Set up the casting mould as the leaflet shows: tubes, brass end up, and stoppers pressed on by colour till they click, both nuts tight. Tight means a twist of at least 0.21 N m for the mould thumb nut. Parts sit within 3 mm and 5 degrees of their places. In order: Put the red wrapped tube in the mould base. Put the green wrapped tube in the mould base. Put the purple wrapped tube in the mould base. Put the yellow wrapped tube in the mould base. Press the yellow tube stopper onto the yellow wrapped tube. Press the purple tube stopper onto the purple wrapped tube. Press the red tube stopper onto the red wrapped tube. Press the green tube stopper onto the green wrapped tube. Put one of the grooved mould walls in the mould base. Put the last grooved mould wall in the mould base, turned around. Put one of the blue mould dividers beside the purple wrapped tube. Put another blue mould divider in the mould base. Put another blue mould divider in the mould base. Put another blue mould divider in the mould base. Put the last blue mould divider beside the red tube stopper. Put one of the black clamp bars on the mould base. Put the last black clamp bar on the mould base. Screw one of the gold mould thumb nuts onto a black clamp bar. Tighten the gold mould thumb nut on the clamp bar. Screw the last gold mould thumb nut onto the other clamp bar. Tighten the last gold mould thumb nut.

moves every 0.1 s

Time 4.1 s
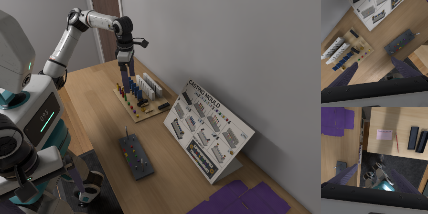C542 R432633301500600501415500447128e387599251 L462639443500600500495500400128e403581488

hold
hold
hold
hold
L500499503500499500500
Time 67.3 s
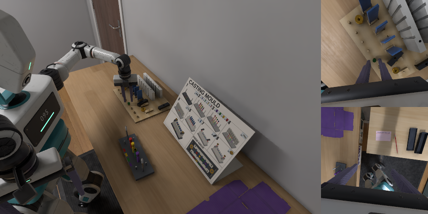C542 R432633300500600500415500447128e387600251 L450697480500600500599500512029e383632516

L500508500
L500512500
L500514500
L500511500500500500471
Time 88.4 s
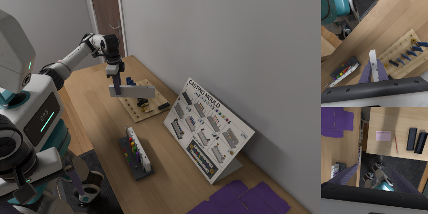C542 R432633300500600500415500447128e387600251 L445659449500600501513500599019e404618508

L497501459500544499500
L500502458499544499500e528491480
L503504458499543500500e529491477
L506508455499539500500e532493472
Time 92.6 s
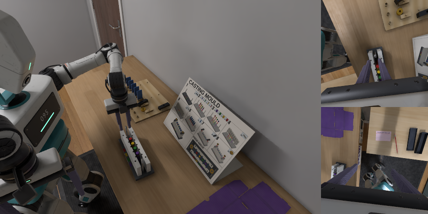C542 R432633300500600500415500447128e387600251 L458676409501600500593500537029e436618481

L513491554500527501494e474504536
L513500559500532500500
L511504559501534499500
L509505559501534500500
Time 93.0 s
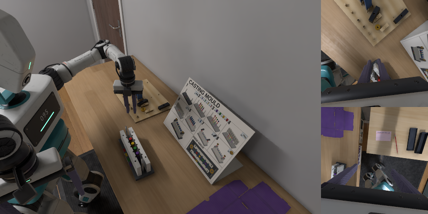C542 R432633300500600500415500447128e387600251 L463674434500600499600500491023e423622497

L509505560501535500500
L507506561501535500500
L506505560501534500500
L505505560501534500500
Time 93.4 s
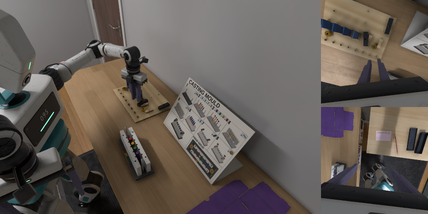C542 R432633300500600500415500447128e387600251 L466676461500600499582500443023e409626507

L504506559501532499500
L501507557501525499500
L500507552501518500500
L500509537501510500500
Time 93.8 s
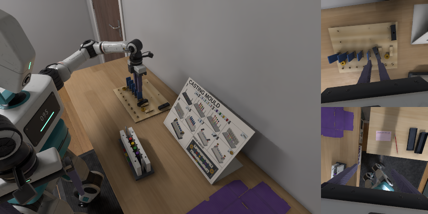C542 R432633300500600500415500447128e387600251 L466679484500600499557499418023e398629512

L500510520501504500500
L501506508
L501502502
hold
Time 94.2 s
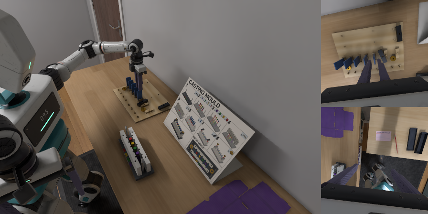C542 R432633300500600500415500447128e387600251 L466682492500600500551500414023e396630513

hold
L499506499
L499512499
L499514500
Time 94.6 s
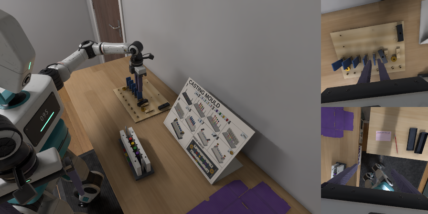C542 R432633300500600500415500447128e387600251 L466686492500600500551500414023e395630513

L500513500500500499477
L500508500
hold
L500500500
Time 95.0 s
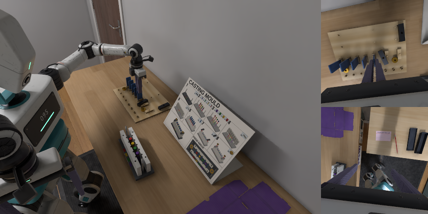C542 R432633300500600500415500447128e387600251 L466688492501600500551500414005e394631513

hold
hold
L500499500
L500492500
L501483499
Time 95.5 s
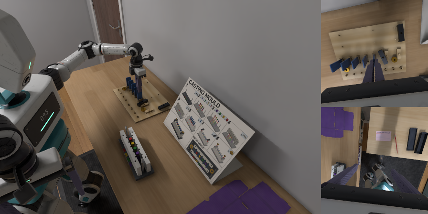C542 R432633300500600500415500447128e387600251 L466686492501600500551500414005e394631513

Re499500500 L502475491e508492497
L504470480
L508473464
L510481449
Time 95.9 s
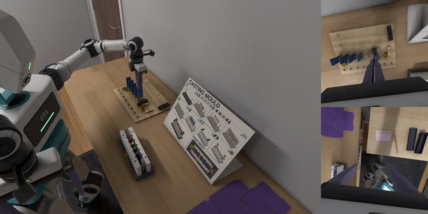C542 R432633300500600500415500447128e387600251 L469674480501600500551500414005e401627511

L511488441500501501500
L511492439
L509494439499501500500e534490477
L508495439499502500500e533489474
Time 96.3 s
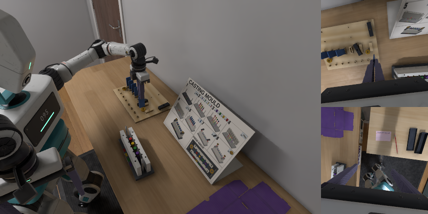C542 R432633300500600500415500447128e387599251 L473671453500600501550501413005e417623502

L506495438e533489470
L505495438499501500500
L505494438499501499500
L504494438499502499500
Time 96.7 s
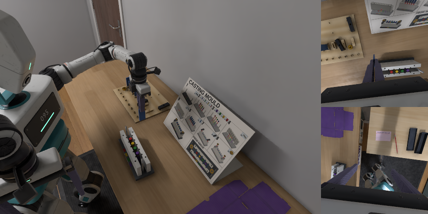C542 R432633300500600500415500447128e387600251 L476668425500600500548500412005e432619487

L502494438
L501494438
L500494438500501500500
L499495439500502500500
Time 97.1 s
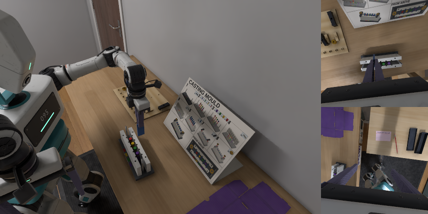C542 R432633300500600500415500447128e387600251 L476666397499600501546501411005e443616465

L497496440
L497498445
L498503461e503495469
L499507478e501499485
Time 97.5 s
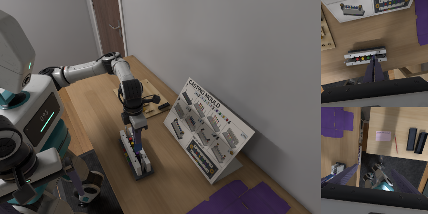C542 R432633300500600500415500447128e387599251 L475666377500600501546501411005e447613445

L500505491
L500502498
hold
hold
hold
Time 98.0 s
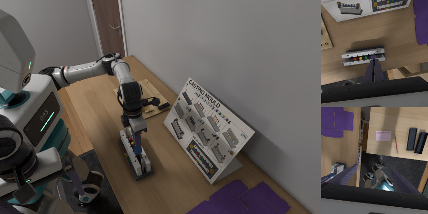C542 R432633300500600500415500447128e387599251 L475667375500600500546500411005e447614444

L500505501499500500500
L501509500
L501509500
L500509500500501500500
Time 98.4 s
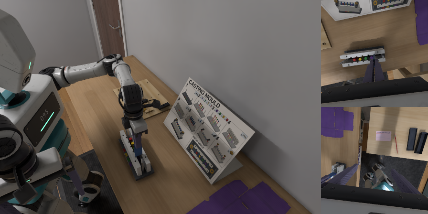C542 R432633300500600500415500447128e387599251 L476670376500600499546499411005e448615445

L500513500
L500517500
L500522500
L500524500
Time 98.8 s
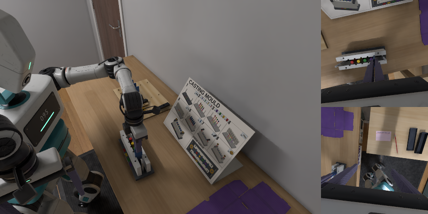C542 R432633300500600500415500447128e387599251 L475679376500600499545499411005e448619445

L500523500
L500520500
L500515500
L500509500
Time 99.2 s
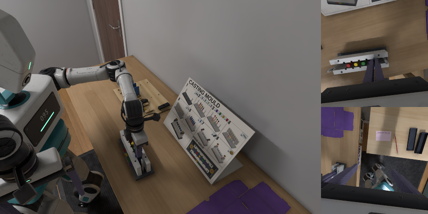C542 R432633300500600500415500447128e387599251 L475687376500600499545499411005e449624446

L500504500
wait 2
L500501500500500500514
L500501500500500500508
hold
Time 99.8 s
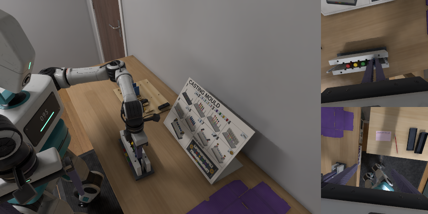C542 R432633300500600500415500447128e387599251 L476687375500600499545499411018e449624446

hold
hold
hold
L500497500
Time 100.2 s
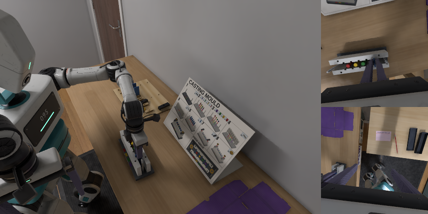C542 R432633300500600500415500447128e387599251 L475687376500600499545499411013e449624446

L500490500
L500484506500500500504
L498484517
L497489532
